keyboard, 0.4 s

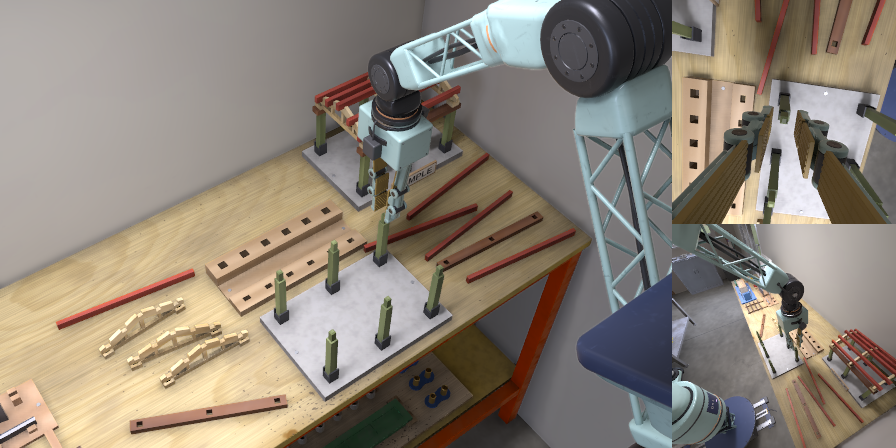R 133 1197 1111, 0 100 0, 60 0 -80, 29. Base. Camera 1379, 2 75 66, 100 -3 0

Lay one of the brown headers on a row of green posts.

> d46 r23 w13 e1 z10
